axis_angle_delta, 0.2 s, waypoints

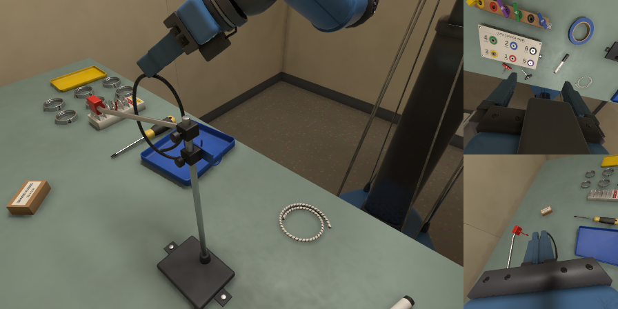R 678 -338 342, 48 -64 -60, -86 -46 -21, 4. L 682 216 332, 0 0 -100, 0 -100 0, 94. Camera 930 24 530, -58 -49 -65, -63 78 -1

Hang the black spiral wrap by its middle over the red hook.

right position: 0.4 0.0 0.0; rotation: 0.75 0.31 -0.58 0.4; gripper: 0.0
left position: 0.0 0.0 0.0
